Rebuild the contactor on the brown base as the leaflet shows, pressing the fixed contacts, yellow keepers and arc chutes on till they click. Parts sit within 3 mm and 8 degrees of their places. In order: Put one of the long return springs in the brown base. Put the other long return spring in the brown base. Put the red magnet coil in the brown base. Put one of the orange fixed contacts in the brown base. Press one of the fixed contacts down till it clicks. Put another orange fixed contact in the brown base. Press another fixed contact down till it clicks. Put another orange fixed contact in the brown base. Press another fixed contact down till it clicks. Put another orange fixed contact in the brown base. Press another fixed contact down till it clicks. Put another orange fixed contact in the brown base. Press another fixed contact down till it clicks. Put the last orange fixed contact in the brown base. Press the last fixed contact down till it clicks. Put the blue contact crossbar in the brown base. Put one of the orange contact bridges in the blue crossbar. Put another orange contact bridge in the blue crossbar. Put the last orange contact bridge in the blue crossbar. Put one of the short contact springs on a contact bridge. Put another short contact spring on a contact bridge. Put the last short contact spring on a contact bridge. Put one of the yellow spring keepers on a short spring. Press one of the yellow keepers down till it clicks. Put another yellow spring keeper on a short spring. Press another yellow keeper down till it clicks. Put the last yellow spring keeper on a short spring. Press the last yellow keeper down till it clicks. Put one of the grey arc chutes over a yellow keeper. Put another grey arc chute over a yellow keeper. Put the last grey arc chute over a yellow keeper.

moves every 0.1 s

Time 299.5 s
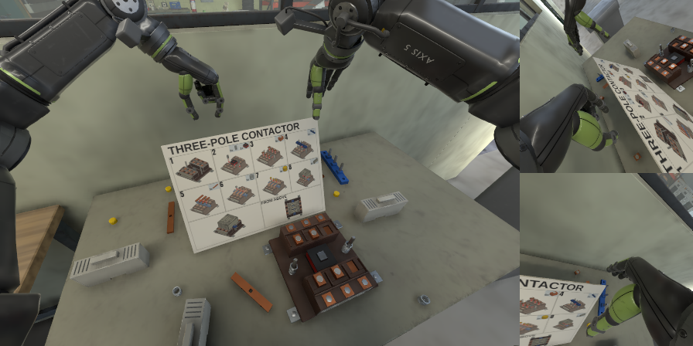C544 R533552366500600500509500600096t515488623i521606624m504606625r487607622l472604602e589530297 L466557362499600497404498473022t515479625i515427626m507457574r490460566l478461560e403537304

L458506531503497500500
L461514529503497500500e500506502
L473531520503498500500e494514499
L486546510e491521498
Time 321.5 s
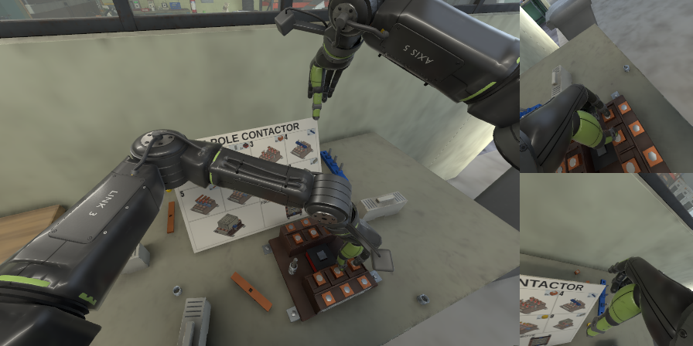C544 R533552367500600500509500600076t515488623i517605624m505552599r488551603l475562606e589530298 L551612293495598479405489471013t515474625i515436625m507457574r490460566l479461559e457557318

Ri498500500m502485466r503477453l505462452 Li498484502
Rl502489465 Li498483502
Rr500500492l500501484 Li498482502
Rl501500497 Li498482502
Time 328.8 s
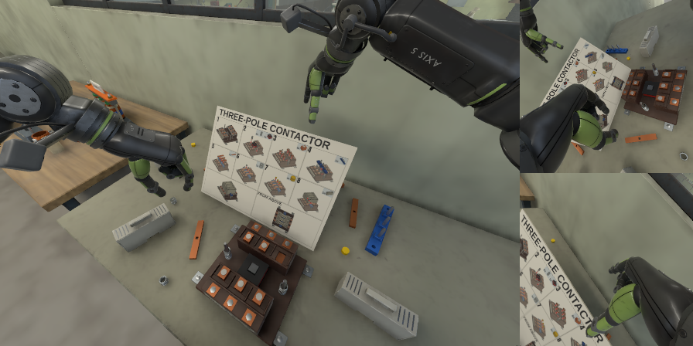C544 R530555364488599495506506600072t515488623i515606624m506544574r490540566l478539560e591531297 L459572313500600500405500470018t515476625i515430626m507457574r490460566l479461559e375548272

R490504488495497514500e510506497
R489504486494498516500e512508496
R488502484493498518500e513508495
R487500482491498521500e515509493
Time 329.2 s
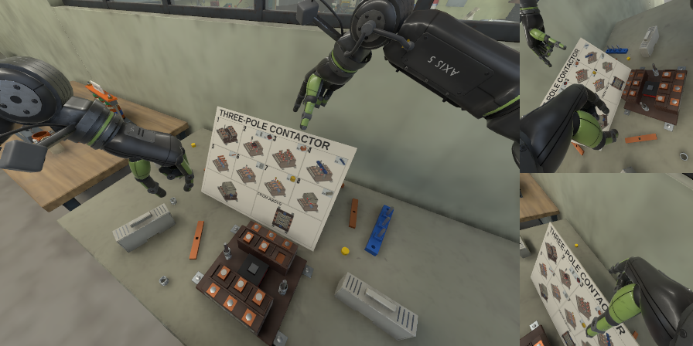C544 R523556358464592485499516599072t515488623i515606624m506544574r490540566l478539560e597535295 L459572313500600500405500470018t515476625i515430626m507457574r490460566l479461559e375548272

R487497480490499523500e516510492
R487493479489500525500e517511491
R487488478487500527500e517510490
R489483477486501529500e518510488
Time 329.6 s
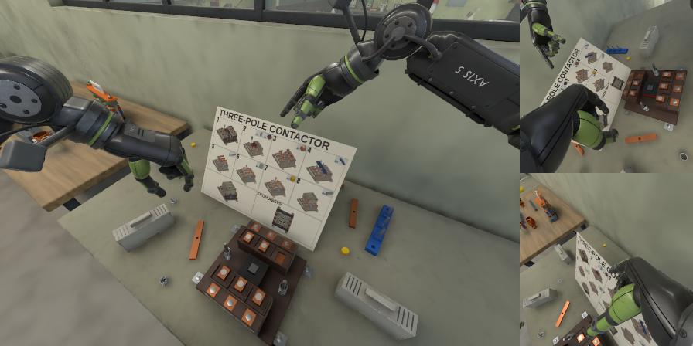C544 R516552348432567470489532594072t515488623i515606624m506544574r490540566l478539560e604539291 L459572313500600500405500470018t515476625i515430626m507457574r490460566l479461559e375548272

R492478477485503530500e519510486
R496473479483504531500e519513486
R501469481481505533500e519514485
R506465484479506534500e520511481
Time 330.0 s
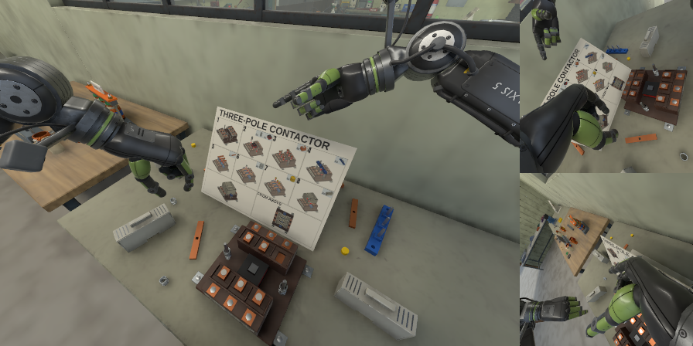C544 R513538339409518464476548584072t515488623i515606624m506544574r490540566l478539560e613543284 L459572313500600500405500470018t515476625i515430626m507457574r490460566l479461559e375548272

R512463488477507534500e519510480
R519461493475509534500e518512480
R525462499474510534500e518511478
R531466505472511533500e516508478
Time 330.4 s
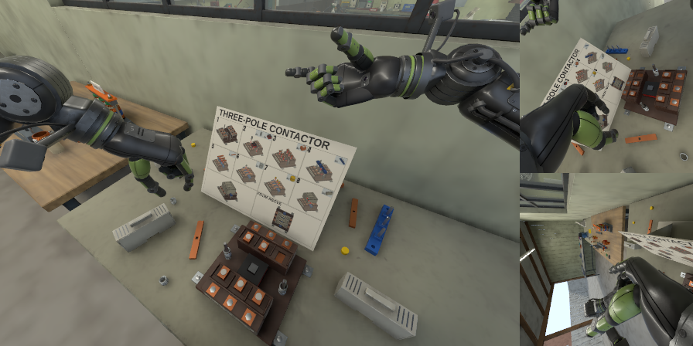C544 R522519339411459482458561567072t515488623i515606624m506544574r490540566l478539560e621548275 L459572313500600500405500470018t515476625i515430626m507457574r490460566l479461559e375548272

R536470510469512533500e515506477
R541476514467512533500e514504476
R544484517466513533500e513501475
R547492519465514533500e511499476
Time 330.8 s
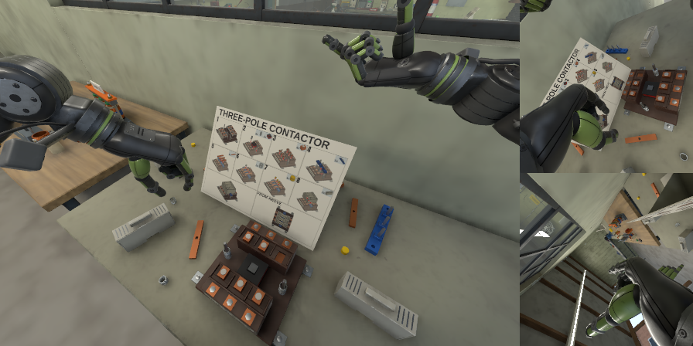C544 R542508348443423530437564544072t515488623i515606624m506544574r490540566l478539560e627549264 L459571313499600500405500470018t515476625i515430626m507457574r490460566l479461559e374548272

R549503520463514532500e510498476
R550514519462514532500e509498476
R550524515461515533500e508498476
R547534508461515532500
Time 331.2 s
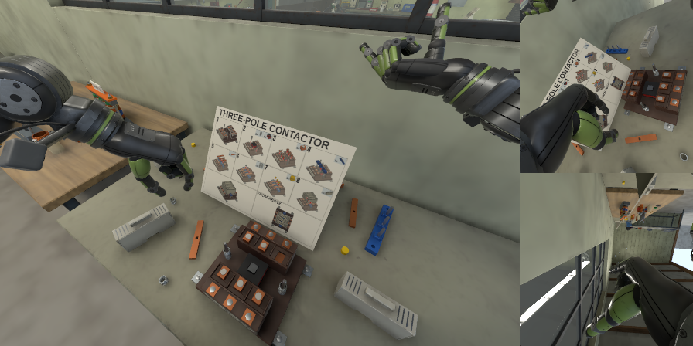C544 R566517358491441580416548526072t515488623i515606624m506544574r490540566l478539560e631548253 L459572313499600500405500470018t515476625i515430626m507457574r490460566l479461559e374548272

R544542501461515532500
R539549494462515531500
R532553486463515530500
R527555478463515529500
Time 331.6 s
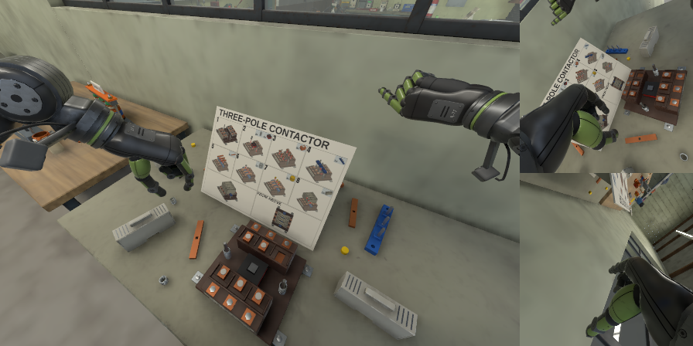C544 R584542355528500596406520527072t515488623i515606624m506544574r490540566l478539560e634549243 L459572313499600500405500470018t515476625i515430626m507457574r490460566l479461559e374548273

R520555471464514528500e502502478
R514553465465514527500e502502479
R508549461467514526500e501505481
R503544458468513524500
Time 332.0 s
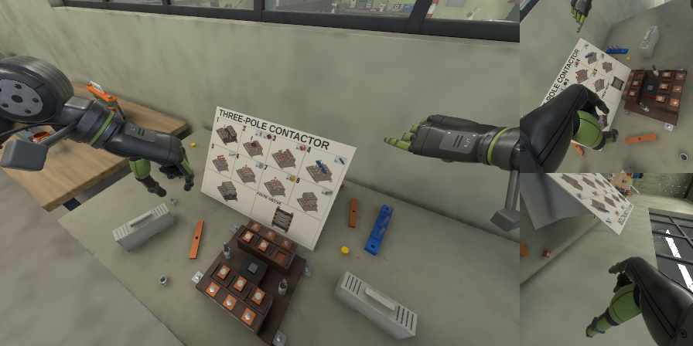C544 R590568339533559573409499542072t515488623i515606624m506544574r490540566l478539560e635551233 L459572313499600500405500470018t515476625i515430626m507457574r490460566l479461559e374548273

R499538457470512522500
R495533457472511521500
R493527458474510519500
R492521461476509516500
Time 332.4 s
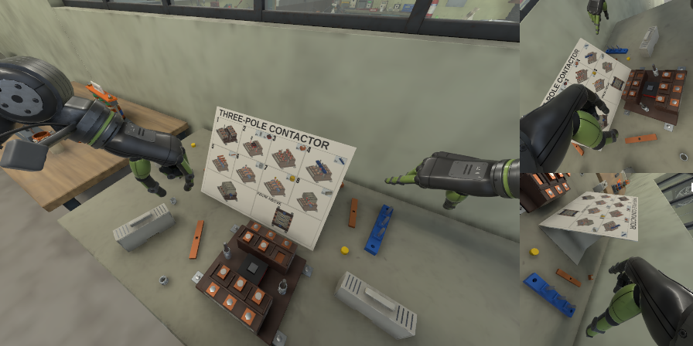C544 R587584319519591536419494558072t515488623i515606624m506544574r490540566l478539560e635554225 L459572313499600500405500470018t515476625i515430626m507457574r490460566l479461559e374548273

R490516464478508514500e499508491 Le499500500
R490512469481506512500e499508491
R491508473484505510500e499506492
R493505478487504508500e498505493
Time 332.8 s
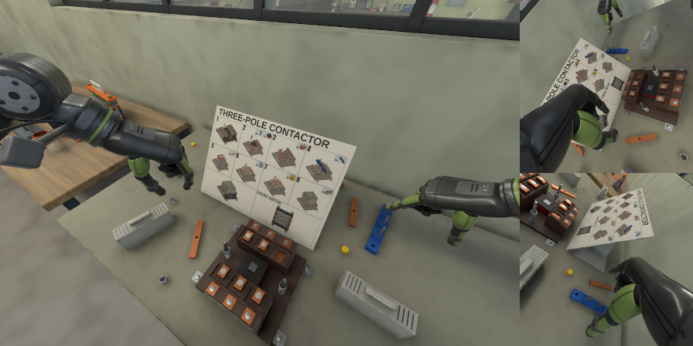C544 R583589304505599509426497567072t515488623i515606624m506544574r490540566l478539560e635556221 L459571313499600500405500470018t515476625i515430626m507457574r490460566l479461559e374548273

R494504484490503506500
R496502489493502504500
R498501494496501502500
R499500497499500501500
